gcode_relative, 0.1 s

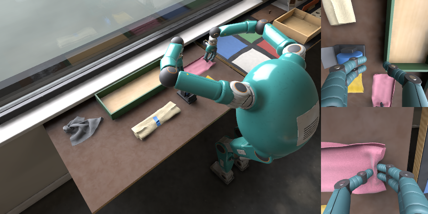R 567 -120 14, 0 3 -100, 1 -100 -3, 8, tips 0 -12 143, 12 13 144, -12 13 144. L 507 243 134, 0 -1 -100, 100 -1 0, 37, tips 0 28 146, 12 -26 147, -12 -26 147. Base. Camera -252 902 1119, 49 -34 -80, -59 -80 -2

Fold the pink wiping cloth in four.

T1 G91 G1 X-0.6 Y1.3 Z1.2 A0.0 B0.0 C0.0 S9.0
T1 M100 (index) 0.0 1.3 0.5
T2 G91 G1 X0.0 Y0.0 Z0.0 A0.0 B0.0 C0.0 S37.3
